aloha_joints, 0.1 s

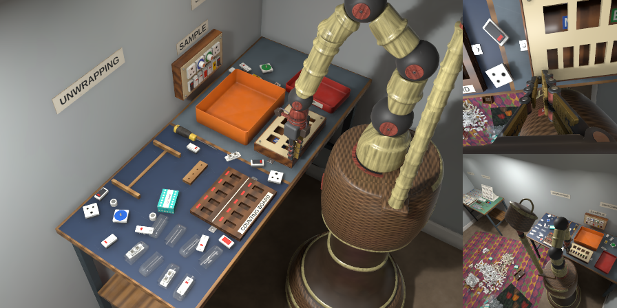R joints 8 -5 44 127 0 13 -163, 326 -40 63, 1 0 -100, -42 -91 0, 8. Torso joints 253. Base. Camera 248 1228 1474, 16 -64 -75, -97 -24 0
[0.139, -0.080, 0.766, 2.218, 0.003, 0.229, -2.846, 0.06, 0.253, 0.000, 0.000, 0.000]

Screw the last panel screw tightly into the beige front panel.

[0.131, -0.081, 0.764, 2.218, -0.007, 0.233, -2.602, 0.00, 0.253, 0.000, 0.000, 0.000]
